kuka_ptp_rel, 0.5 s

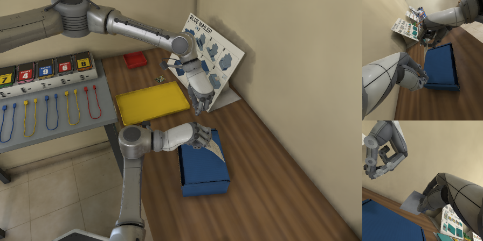R joints 33 8 -57 84 -53 -89 87, 676 -40 177, 67 -31 -67, 61 -28 74, 0, tips 19 48 121, 20 59 123, 7 48 68, -11 47 60. L joints 78 40 -81 71 119 -52 -52, 732 99 175, 0 0 -100, -9 100 0, 0, tips 19 -51 131, 25 -58 136, 5 -41 128, -11 -47 60. Torso joints 787. Base. Camera 372 -407 795, 34 59 -74, 86 -50 -1

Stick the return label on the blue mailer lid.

R: PTP_REL {A1 -2.07, A2 -0.69, A3 -2.99, A4 -5.03, A5 -4.88, A6 0.49, A7 6.40}
L: PTP_REL {A1 -0.25, A2 -8.76, A3 -0.81, A4 -6.00, A5 -2.41, A6 2.44, A7 1.38}
SET_torso({t1 0.9})
